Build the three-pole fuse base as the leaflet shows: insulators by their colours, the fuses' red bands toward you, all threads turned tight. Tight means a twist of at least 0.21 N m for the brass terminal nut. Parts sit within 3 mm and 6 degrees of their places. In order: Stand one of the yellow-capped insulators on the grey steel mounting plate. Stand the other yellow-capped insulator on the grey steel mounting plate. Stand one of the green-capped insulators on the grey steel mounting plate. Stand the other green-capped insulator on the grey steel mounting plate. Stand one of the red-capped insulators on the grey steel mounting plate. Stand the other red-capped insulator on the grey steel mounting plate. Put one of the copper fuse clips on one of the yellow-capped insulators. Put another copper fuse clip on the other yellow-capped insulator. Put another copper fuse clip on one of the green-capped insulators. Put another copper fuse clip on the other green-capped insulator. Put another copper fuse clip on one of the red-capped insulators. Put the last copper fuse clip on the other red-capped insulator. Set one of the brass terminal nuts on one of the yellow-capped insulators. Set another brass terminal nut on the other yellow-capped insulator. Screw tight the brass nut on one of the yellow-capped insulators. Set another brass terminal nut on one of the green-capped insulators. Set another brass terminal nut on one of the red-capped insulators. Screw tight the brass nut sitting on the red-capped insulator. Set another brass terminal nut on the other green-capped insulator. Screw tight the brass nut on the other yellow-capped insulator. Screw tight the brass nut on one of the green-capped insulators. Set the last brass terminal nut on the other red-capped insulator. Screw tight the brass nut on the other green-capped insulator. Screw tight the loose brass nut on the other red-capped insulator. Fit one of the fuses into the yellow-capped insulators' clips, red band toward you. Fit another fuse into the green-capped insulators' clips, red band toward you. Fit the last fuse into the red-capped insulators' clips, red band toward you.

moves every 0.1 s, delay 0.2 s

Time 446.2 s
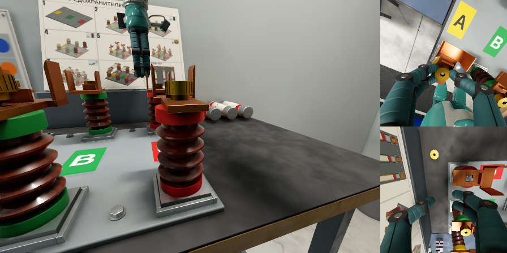C517 R469495361500600500524500403032t500475645i512524646m488524646e533450327 L430498268500600500579500561017t500518645i512483646m488484647e379435214

R532521525500549500500 L500500500500522500500i500527487m500520490
R535536521501546500500 L500500500500516500500
R531546512501537500500e532518506 L500500500500511500500m500518491
R523549503501525500500e528518504 L500500500500508500500
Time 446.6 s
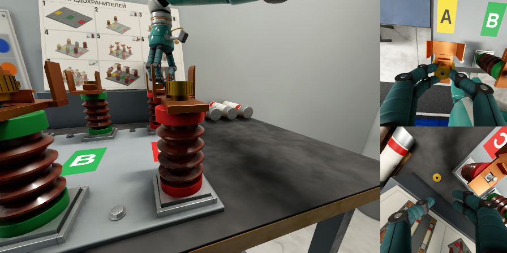C517 R483503373499600500450499413032t500475645i512524646m488525646e541453329 L430498268500600500596500530015t500517645i512482647m488488645e378436214

R508539497500507500500 L500500500500506500500
R496526496500493500500 L500500500500505500500
R493511497500492500500
R497504499 Lm500517492
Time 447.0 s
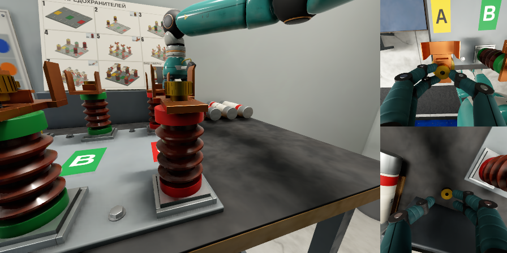C517 R490521374500600500429500430032t500475645i512524646m488525646e552461331 L430498267499600500598501520015t500517645i512482647m488488645e378437214

hold
hold
L499499501t500478490i500522491m500513495
Lt500492497i500508497m500504498
L500499500t500501500i500499500m500499500
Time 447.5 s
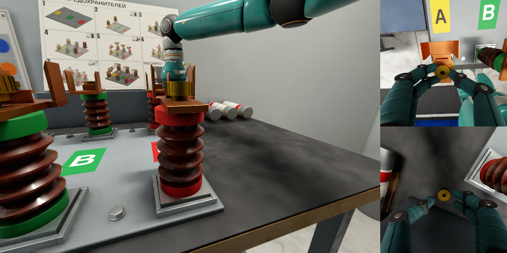C517 R489523373500600500433500426032t500475645i512524646m488525646e551463331 L430498267499600500598501518015t500517645i512482647m488488645e378437214

L500499500t500502500i500498500m500498500
Lt500503500i500498500m500496500
Lt500503500i500497500m500496500
hold
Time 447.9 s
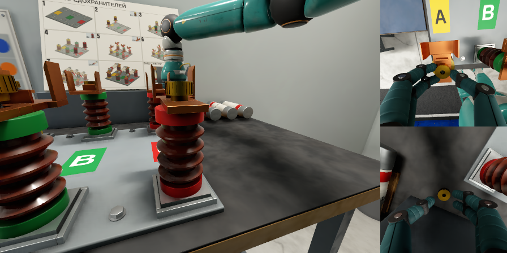C517 R489523373500600500433500426032t500475645i512524646m488525646e551463331 L430497268499600500598501518020t500520645i512479647m488486646e378437214

Lm500498500
Lt500500499
Lm500500499
Lt500499500
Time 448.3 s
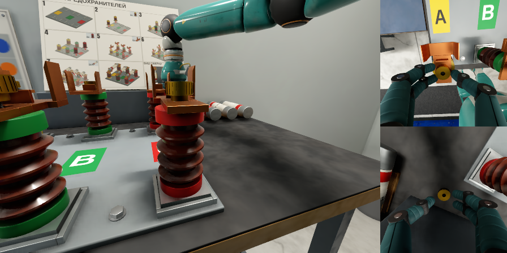C517 R489523373500600500433500426032t500475645i512524646m488525646e551463331 L430497268499600500598501518026t500522645i512477647m488482646e378437214

R500501500 L500498500
R499508501 L500491500500498500500
R499515502t500503500i500496500m500497500 L502483501500493500500t500501500m500498500e503490498
R500516502t500504500m500496500 L507479503500476500500t500502500m500496500e507485503
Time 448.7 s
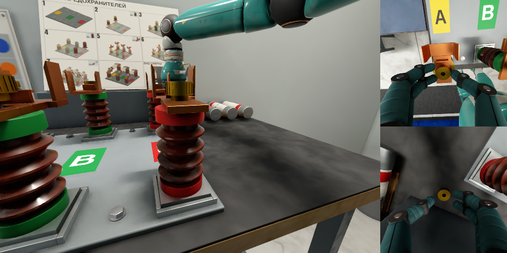C517 R489523373500600500432500426032t500475645i512524646m488525646e551463331 L430497267499600500598501518025t500521645i512476647m488481645e378437214

R500513501i500496500 L513479504500459500500t500503500i500500499m500496501e509484508
R500508500t500504500i500496500m500496500 L518484505500450500500m500497501e511485513
Rt500504500i500496500m500496500 L521489506500447500500m500498501e512485515
Ri500496500m500496500 L522492507500446500500e514484516
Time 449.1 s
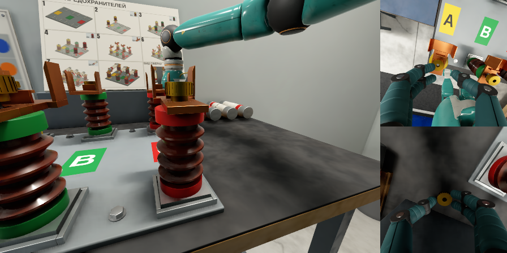C517 R489530374500600500432500426025t500478645i512520646m488521646e550466331 L434488269500600500581500558029t500523645i512477647m488478646e381431215

R500500500t500499500i500496500m500496500 L522495507500445500500e515484515
Rt500501500i500499500m500499500 L521497506500445501500e515484514
Rt500505498i500497499m500497499 L521497506500445500500e516484513
Rt500510497i500496498m500496498 L522498507500445500500e517483513
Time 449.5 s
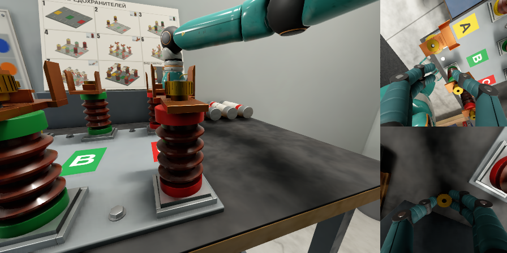C517 R489530374500600500433500426021t500479645i512517647m488518647e550466331 L443485272500600500514500599030t500524645i512476646m488477646e386424222

Rt500510497i500494498m500494498 L522500507500445500500e519484513
Rt500510497i500493498 L522500507500445500500e520483511
Rm500493498 L523502506500445500500e520485512
Rt500508497 L523506506500446501500e518493517
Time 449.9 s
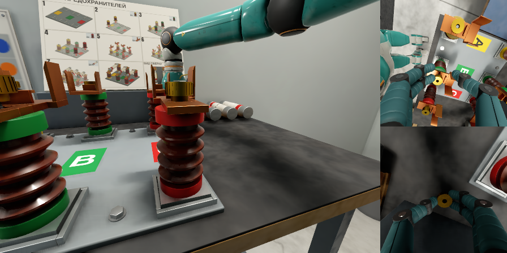C517 R489530374500600500432500426018t500482645i512517646m488518646e550466331 L453484275500600500436500577030t500524645i512476646m488477646e394417228

Ri500492497 L521510507500450501500
L515513505500461500500
L508513502501475500500
L502508500500488500500
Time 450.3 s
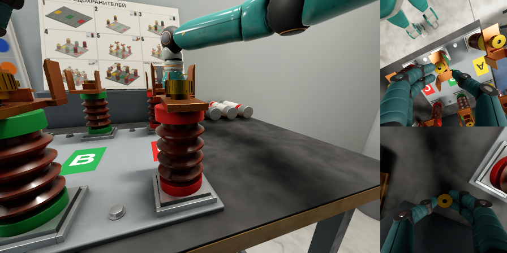C517 R489530374500600500433500426018t500482645i512517646m488518646e550466331 L462487278500600500401500512030t500524645i512476646m488477646e403412235

L500502500
hold
hold
R500494500499501500500 L500505500
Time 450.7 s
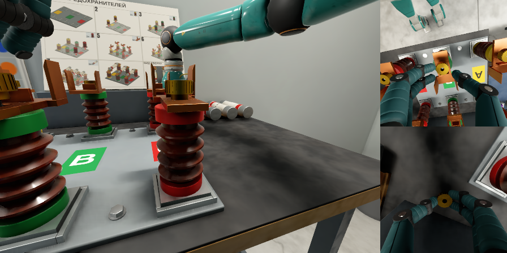C517 R489530374500600500432500426018t500482645i512517646m488518646e550466331 L464490278500600500400500495030t500524645i512476646m488477646e405412237

R499487500499503500500 L500510500t500497500i500504500m500504500
R496477500500509500500 L500512500501500500500t500496500
R495469498500516499500 L501511500i500504500m500504500
R493464495500519500500 L501507500500502500500t500496500i500504500m500504500
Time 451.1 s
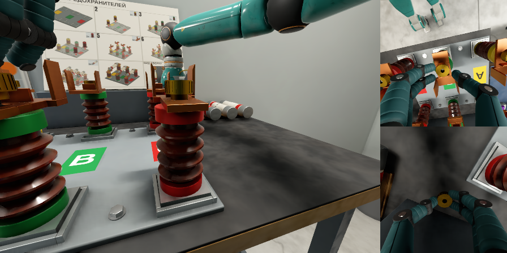C517 R488526374500600499430499429018t500482645i512517646m488518646e549465331 L464493278500600500400500496028t500523645i512478646m488478646e405412237

R492463493500519500500 L500503500500507499500t500496500i500504500m500504500
R493463491500515500500 L500501501500525499500t500499500i500504500m500504500
R493463489500511500500 L500500501500544500500t500498499i500501499m500501499
R494466485500508500500 L500500500500552500500t500494498i500503499m500503499e493512506
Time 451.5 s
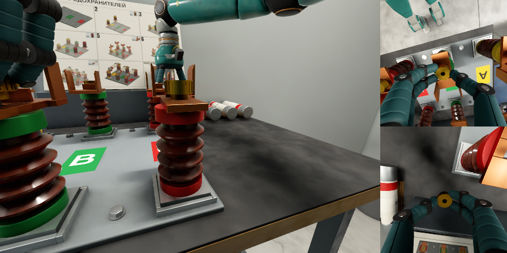C517 R485511372500600499413500450018t500482645i512517646m488518646e547458331 L464495278501600500400501505020t500520645i512482647m488482647e405414239

R492471478500506500500 L500500500500553499500t500491497i500505498m500505498
R490476467500506500500 L500500500500554499500t500493498m500504499
R489483460500506500500 L500500500500554500500t500493497i500506498m500506498e495512505
R492489465 L501500500500555500500
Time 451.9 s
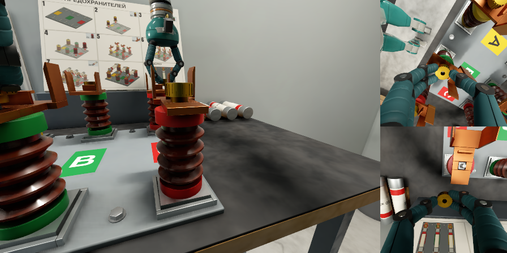C517 R482497363500600500408500461018t500482645i512517646m488518646e547451329 L464496279501600500432501573018t500518645i512482646m488483646e401420241

R496497477 L501500500500551500500t500492497i500506498m500507498
R498500489 L500500500500531500500
Lm500506498
Li500506498
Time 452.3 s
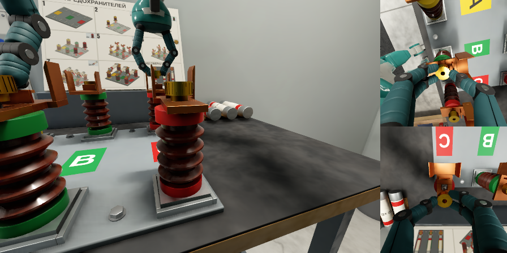C517 R479493350500600500406500465018t500482645i512517646m488518646e549448329 L464496279500600500501500600018t500518645i512483646m488483646e399426244

L500500500500500500500
L500499500500504500500
R502502497 L500499500500523500500e498502500
R503503494 L500500500500542499500
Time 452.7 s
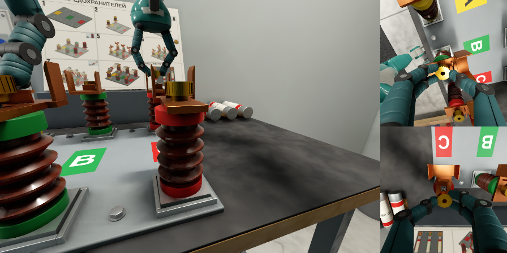C517 R479493350500600500406500465018t500482645i512517646m488518646e549448329 L464496279500600500505500600018t500518645i512483646m488483646e399426244

R503504495 L500500499500551499500
R500505498 L500499500500554500500e496511504
R499507500 L500499500500554500500
R500507500501500499500 L500500500500550500500
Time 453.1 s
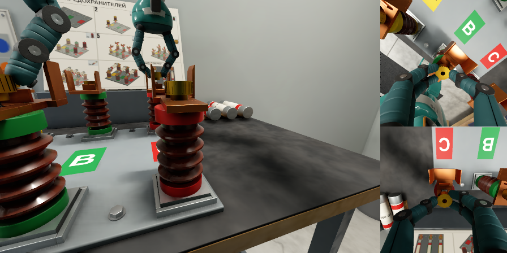C517 R480495348500600499406500465018t500482645i512517646m488518646e551448329 L464496279500600500563500578018t500518645i512483646m488483646e398430245

R500504500 L500500500500531500500
R500501500500500500500 L500499500500511500500
R500500500
hold
